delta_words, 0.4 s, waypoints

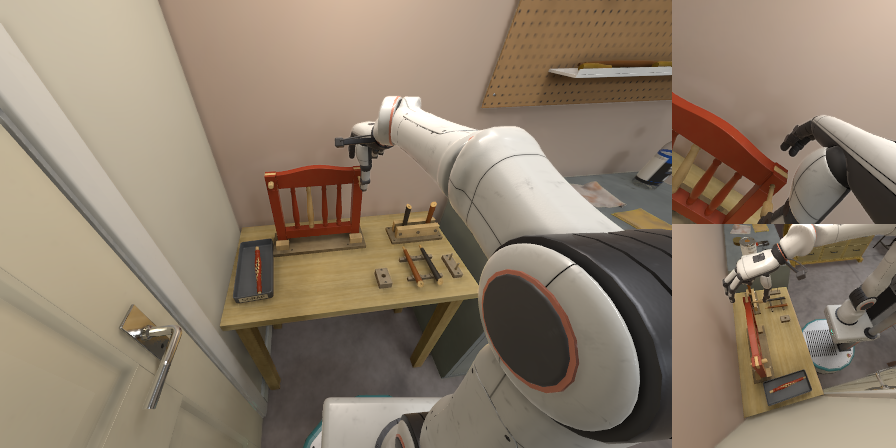R 73 363 680, -4 95 30, -13 -30 94, 114, tips 21 -4 176, 33 130 178, 9 131 178, -14 57 94, -30 55 84. Base. Head 0 41. Camera 680, 0 66 75, 100 0 0

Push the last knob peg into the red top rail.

R left 4 up 1 away 32 tipaway 1 close 14t501511501i500499500m500500500r500500499l500500500 B500500500 E500500
